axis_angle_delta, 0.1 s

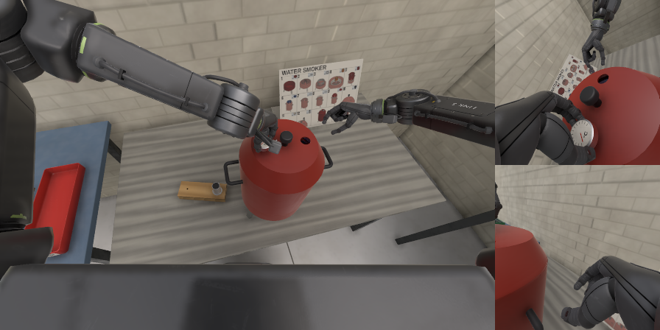R 546 -260 344, -17 55 -82, 80 56 21, 18, tips 13 18 105, 13 61 105, 5 37 62, -8 34 55, -18 33 50. L 429 -42 417, 1 -1 -100, -84 53 -2, 32, tips 13 -12 104, 21 -57 105, 6 -57 104, -9 -36 47, -19 -35 42. Base. Head 0 59. Camera 120 -1 817, 51 0 -86, 0 -100 0

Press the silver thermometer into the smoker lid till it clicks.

right position: 0.1 0.0 0.0; rotation: -0.73 0.68 0.06 0.1; gripper: 1.8; thumb: 0.0 0.1 0.0; index: 0.0 0.0 0.0; middle: 0.0 0.0 0.0; ring: 0.0 0.0 0.0; little: 0.1 0.0 -0.1
left position: 0.0 0.1 -1.4; rotation: 0.50 0.86 0.12 0.3; gripper: 1.8; thumb: 0.3 -3.2 -1.0; index: -0.2 1.6 -0.5; middle: -0.1 1.5 -0.6; ring: 0.0 0.0 0.0; little: 0.0 0.0 0.0
base: 0.0 0.0 0.0
head: -0.2 0.0
